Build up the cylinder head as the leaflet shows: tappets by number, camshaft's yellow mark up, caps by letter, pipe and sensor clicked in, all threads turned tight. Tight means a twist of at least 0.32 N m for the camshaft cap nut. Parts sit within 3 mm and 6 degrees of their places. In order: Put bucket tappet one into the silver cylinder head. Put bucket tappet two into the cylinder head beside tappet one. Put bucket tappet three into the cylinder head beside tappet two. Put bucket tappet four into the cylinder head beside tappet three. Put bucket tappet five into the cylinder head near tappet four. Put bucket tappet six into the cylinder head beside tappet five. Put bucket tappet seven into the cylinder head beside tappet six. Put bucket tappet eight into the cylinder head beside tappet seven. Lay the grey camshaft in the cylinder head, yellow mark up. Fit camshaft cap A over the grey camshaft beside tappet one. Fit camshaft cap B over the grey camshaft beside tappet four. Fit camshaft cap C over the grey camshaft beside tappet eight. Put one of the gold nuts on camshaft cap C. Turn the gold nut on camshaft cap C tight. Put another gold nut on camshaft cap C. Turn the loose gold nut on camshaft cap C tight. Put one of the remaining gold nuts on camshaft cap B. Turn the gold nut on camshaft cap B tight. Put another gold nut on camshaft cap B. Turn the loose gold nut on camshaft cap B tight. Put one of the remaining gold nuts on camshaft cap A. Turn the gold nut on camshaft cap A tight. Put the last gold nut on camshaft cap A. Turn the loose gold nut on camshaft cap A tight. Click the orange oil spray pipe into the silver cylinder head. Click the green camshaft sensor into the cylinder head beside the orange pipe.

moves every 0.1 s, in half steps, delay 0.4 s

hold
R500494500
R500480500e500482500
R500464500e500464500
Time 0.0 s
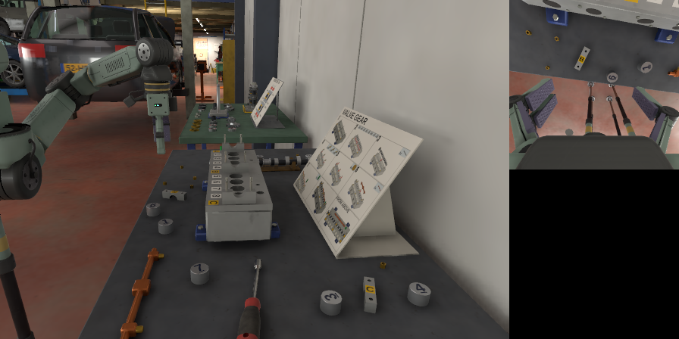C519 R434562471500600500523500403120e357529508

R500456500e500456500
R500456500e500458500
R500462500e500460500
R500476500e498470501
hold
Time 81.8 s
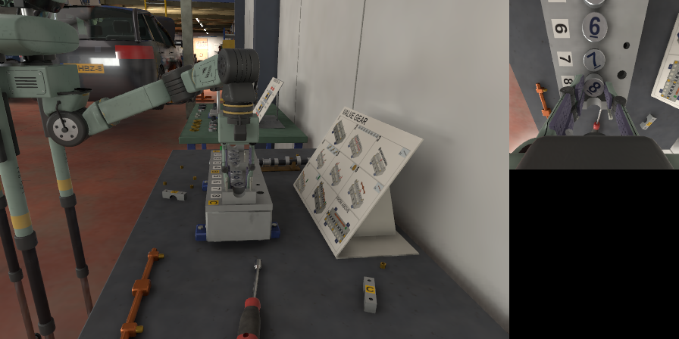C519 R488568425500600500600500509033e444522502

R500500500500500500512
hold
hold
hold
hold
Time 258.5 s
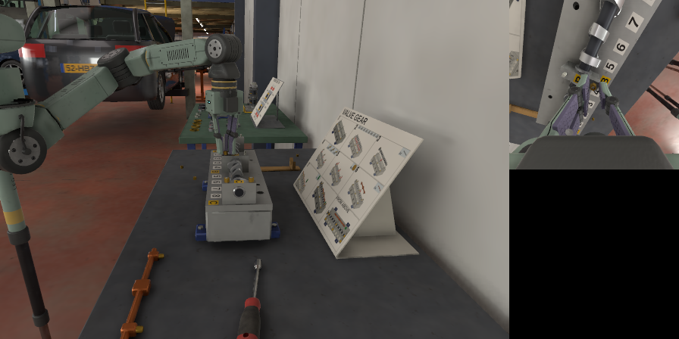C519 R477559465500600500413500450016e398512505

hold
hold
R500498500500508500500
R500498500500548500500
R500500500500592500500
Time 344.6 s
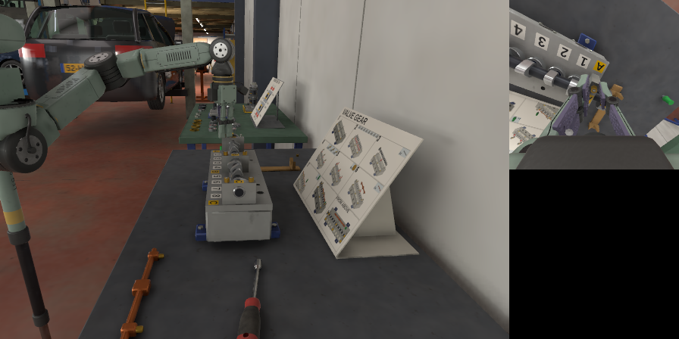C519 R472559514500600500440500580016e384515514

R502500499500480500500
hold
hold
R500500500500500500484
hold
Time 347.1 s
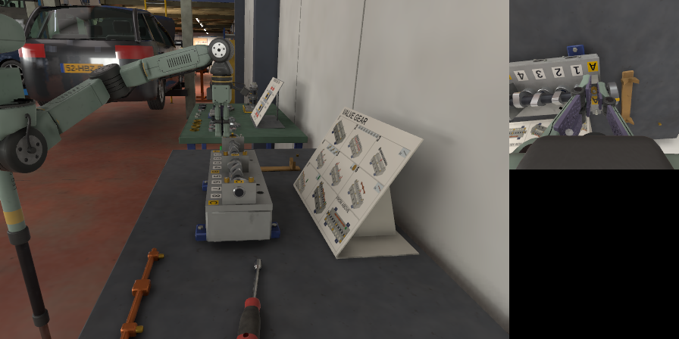C519 R472559515500600500512500599009e385523518

R505500502500614500500
R506500499500616500500e506502499
R506500499500616500500e504488495
R505500497500616500500
R504500495500614500500
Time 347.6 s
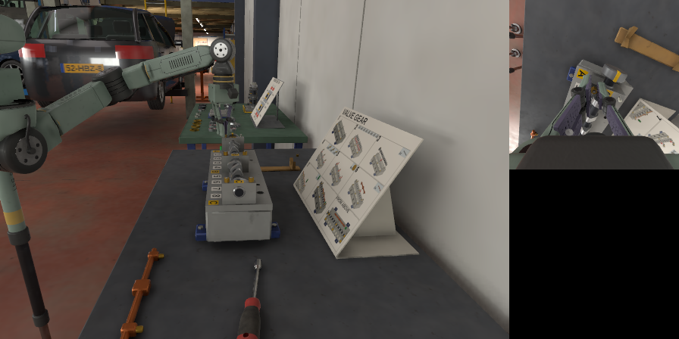C519 R473559517500600500593500537009e387525518

R504500495500612500500
R503500494500606500500
R503500496500570500500
hold
hold
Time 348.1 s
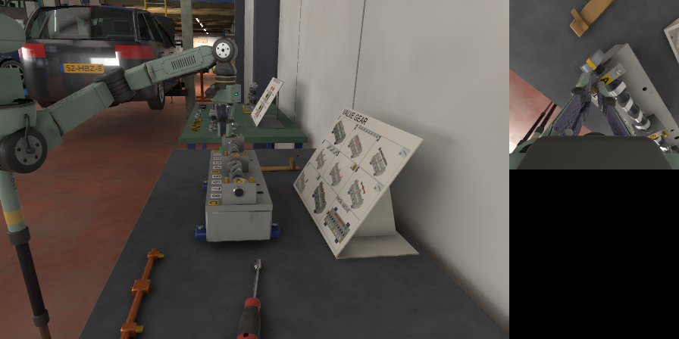C519 R474559516500600500575500434009e388526517

hold
R500500500499504498510
hold
hold
hold
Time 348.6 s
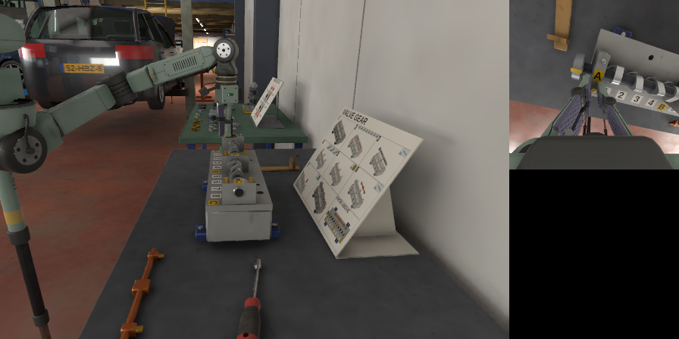C519 R475559516500600500535500406009e390528517

hold
hold
R510476497
R521456496
R537460492
R544480493
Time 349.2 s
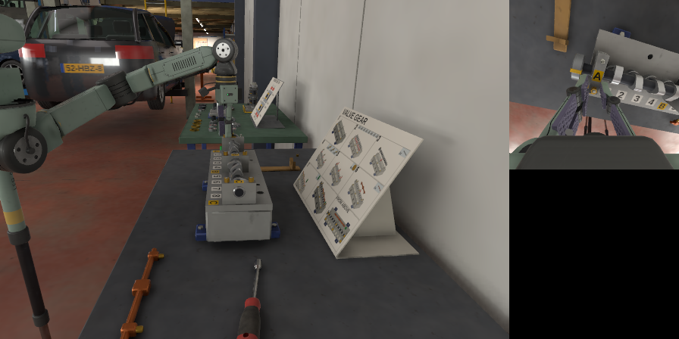C519 R475559516501600500534500406019e389528518

R529496496
R511500499
hold
hold
hold
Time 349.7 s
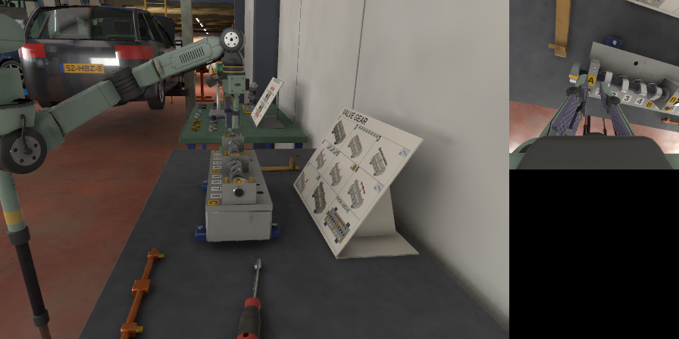C519 R482552514500600500534500406019e398524512

B502502500
B505507500
B509512500
B512518500
B515522500
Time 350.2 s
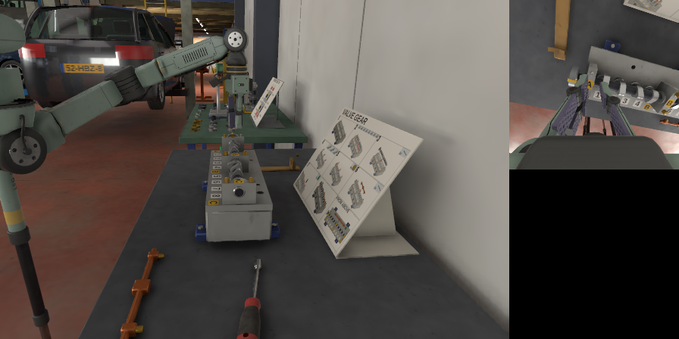C519 R483552514501600500534500406019e399524511

B517526500
B520530500
B523534500
B525536500
R500500500 B526539499
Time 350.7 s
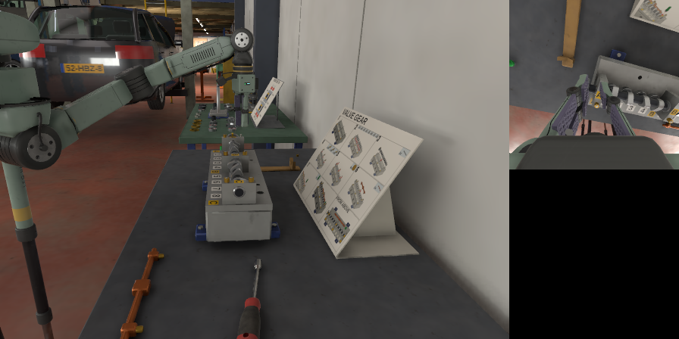C519 R489552523501600500534500406019e403524519

B527540499
B528542500
B528542500
B528542500
B528540500
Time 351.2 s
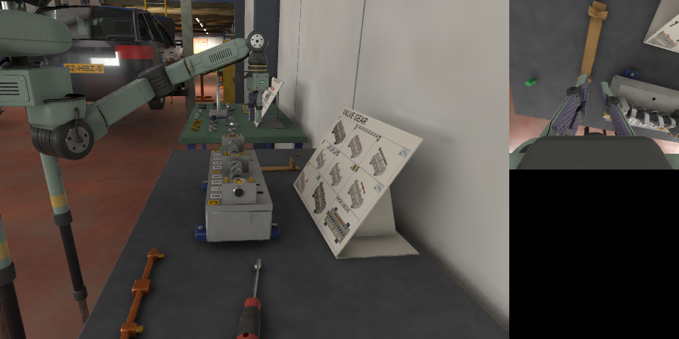C519 R500552544501600500533500406019e415524539

B527540500
B525538500
B524536500
B522532500
B520529499
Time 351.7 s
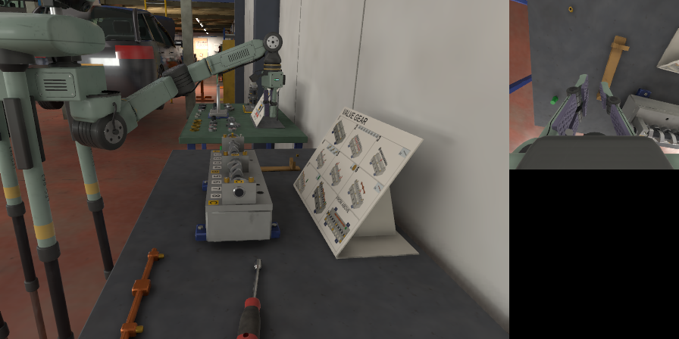C519 R514552568501600500533500406019e429524563

B517525499
B514520500
B510515500
B507511500
B504507500
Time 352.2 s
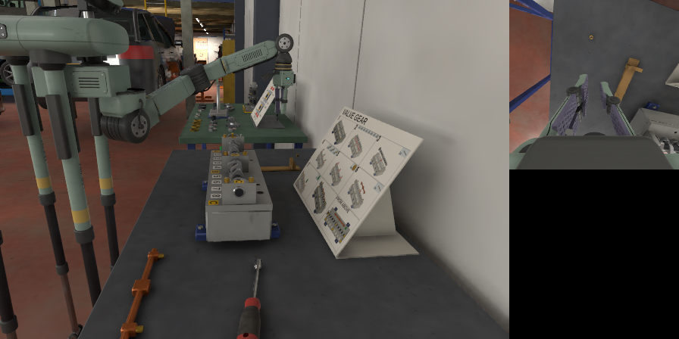C519 R525552587501600500533500406019e440524583

hold
hold
hold
hold
hold
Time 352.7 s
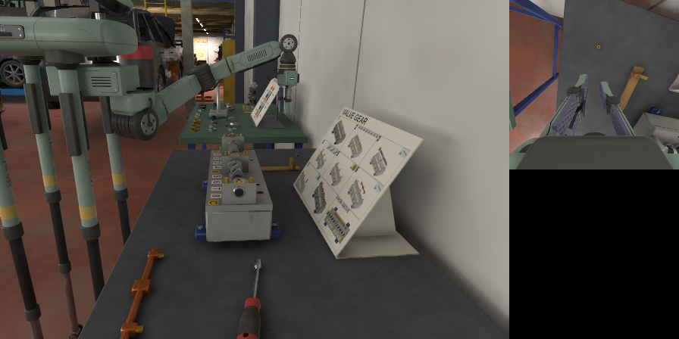C519 R529552594501600500533500406019e445524591

R519512501500474500500
R538530503500446500500
R549554504500430500500
R549570504500428500500
R542586503500438500500
R535602502500450500500
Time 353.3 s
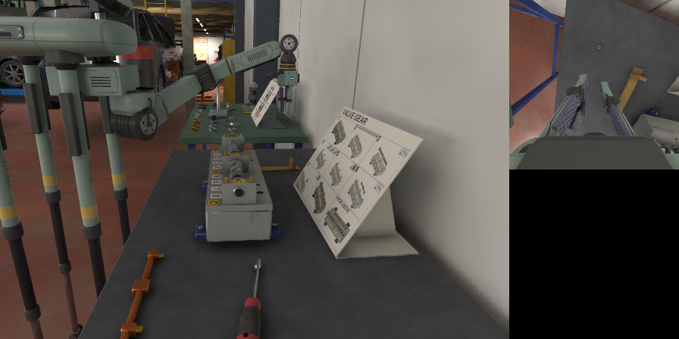C519 R531553594501600500541500409019e446524590

R522604502500468500500
R513598502500480500500
R507576501
R502554499501498497500
R500528500
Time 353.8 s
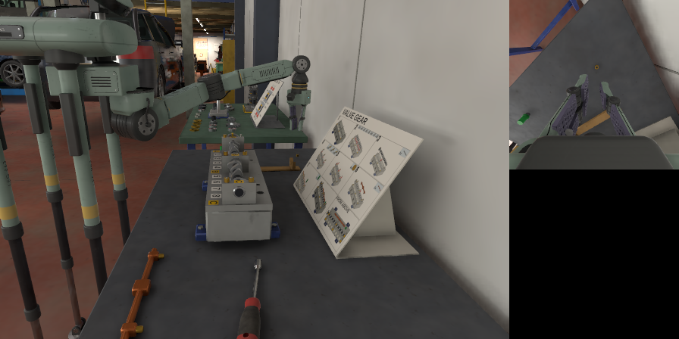C519 R543574595500600500585500447019e455533587

R500506500500500500500
hold
hold
R500514500500496500500
R500528500500492500500
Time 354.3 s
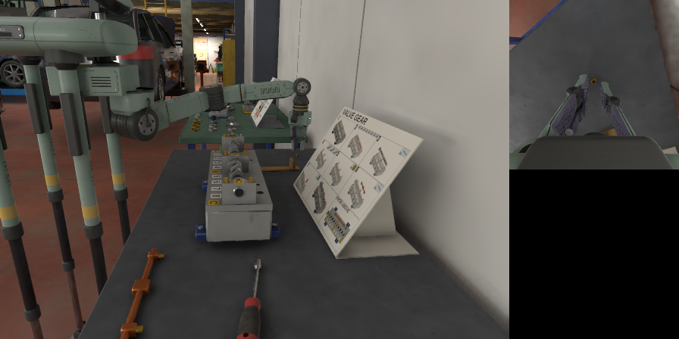C519 R544592595500600500590500456019e455542590

R500534500500492500500
R500528500
R500516500
hold
hold
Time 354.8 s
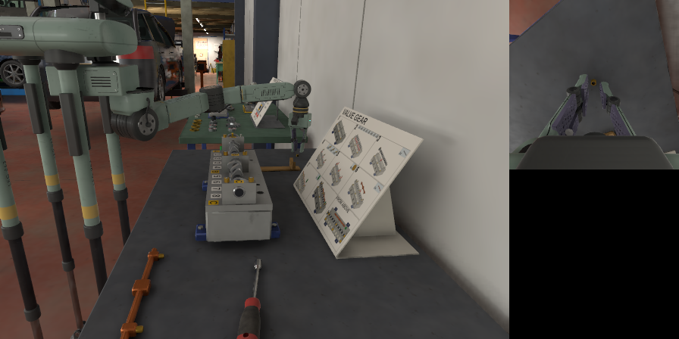C519 R544595595500600500591500458019e455544590

R500500500500500500481
hold
hold
hold
hold
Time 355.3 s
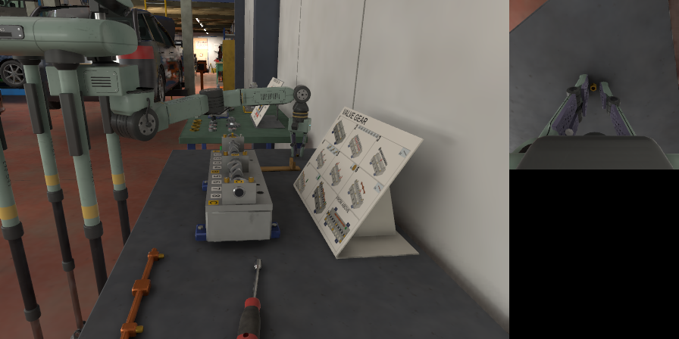C519 R544599595500600500592500460019e455545590

hold
hold
hold
hold
hold
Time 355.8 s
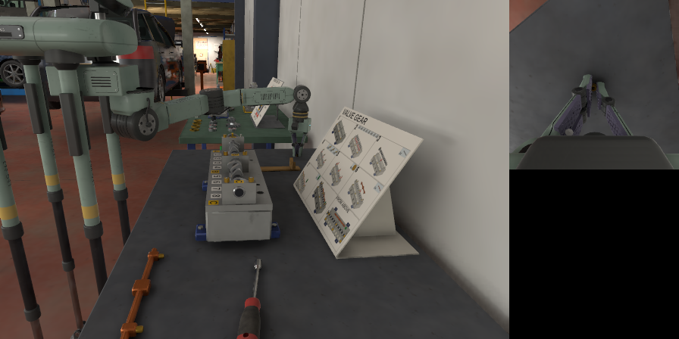C519 R544599595500600500592500460007e455545590

R498474496500498500500
R495446491500492500500
R483422477500472500500
R471414461500450500500
R461426451500432500500
